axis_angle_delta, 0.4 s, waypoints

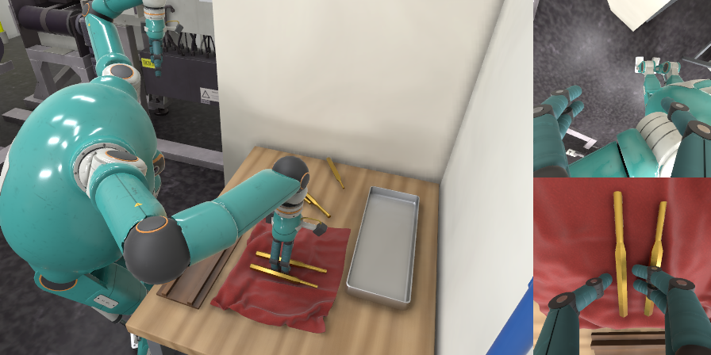R 413 -377 898, -1 -1 -100, -55 -84 1, 27, tips 0 -22 145, 12 21 146, -12 23 146. L 197 328 1101, -10 -1 -99, -1 -100 1, 106, tips 0 62 145, 12 -61 146, -12 -61 146. Base. Camera 209 -950 1583, 21 77 -60, 97 -26 1

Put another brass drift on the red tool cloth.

right position: 0.3 0.4 2.4; rotation: 0.47 -0.08 -0.88 1.1; gripper: 1.0; thumb: 0.0 1.0 -0.3; index: 0.0 -0.6 -0.2; middle: 0.0 -0.9 -0.2
left position: 0.0 0.0 0.0; gripper: 10.7; thumb: 0.0 0.1 0.0; index: 0.0 0.1 0.0; middle: 0.0 0.0 0.0
base: 0.0 0.0 0.0
